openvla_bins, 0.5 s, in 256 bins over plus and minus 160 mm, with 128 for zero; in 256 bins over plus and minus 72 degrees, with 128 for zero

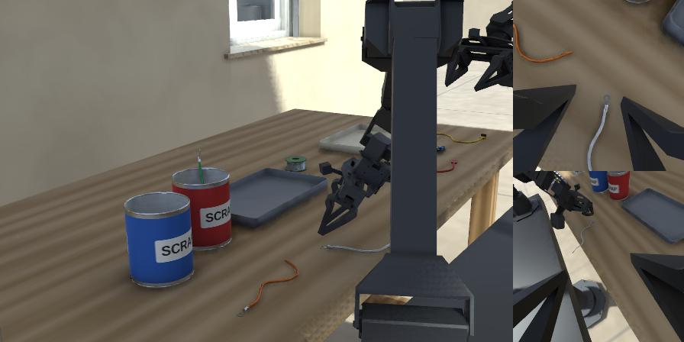R 401 -167 1191, -63 73 -24, -57 -23 79, 66. L 118 88 1026, -46 81 36, 22 -28 93, 47. Camera 1255, -2 -96 -29

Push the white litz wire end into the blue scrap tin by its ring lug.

128 128 128 128 128 128 255 136 148 144 128 127 128 102
